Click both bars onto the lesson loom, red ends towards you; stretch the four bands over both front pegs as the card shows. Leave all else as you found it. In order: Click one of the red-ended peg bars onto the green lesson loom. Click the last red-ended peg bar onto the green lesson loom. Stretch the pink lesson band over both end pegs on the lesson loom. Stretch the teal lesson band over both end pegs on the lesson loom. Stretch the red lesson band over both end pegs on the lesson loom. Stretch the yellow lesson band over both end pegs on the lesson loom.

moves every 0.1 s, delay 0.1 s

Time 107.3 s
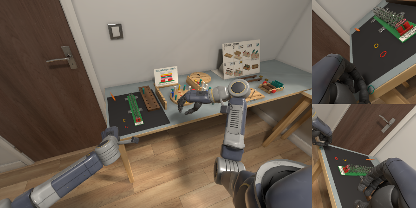C540 R533606363468594512412466532014t515532624i521562626m503562625r487562622l473564610e566622301 L448646350489595530532532411000t518460606i519450607m507455565r490457558l478459553e402609259

L500498492518500506500t500498499i500502499m500501501r500500501
L500498493516500505500t500499499i500501499m500501502r500501502l500501501
L501498495510500503500m500501503
L500499498l501501502
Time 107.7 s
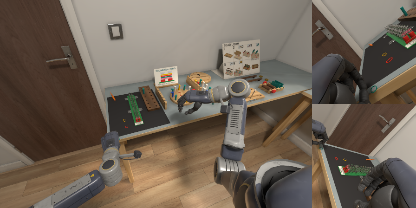C540 R532606363468594512412466532014t515532624i521562626m503562625r487562622l473564610e566622301 L449645348481583553528556422000t517461606i519449607m507456565r490458558l478459553e402615252

Lr500500501
hold
hold
hold
L500501499507500502500t500499500i500500499m500500501r500500501
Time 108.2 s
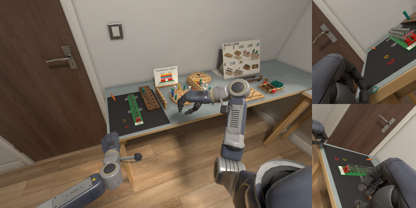C540 R532606363468594512412466532014t515532624i521562626m503561625r487562622l473564610e566622301 L449645348480581555527559424000t517461606i519449607m507456567r490458560l479460555e403615251

L500502499513500505500t500503500i499496500m500500502r500500502l500500502
L501503499515500505500t500506501i499491501m500502504
L501502499516500505500t500507501i499490501m500502504r500500502e505504500
L501503499516500505500m500501503r500500502l500500502
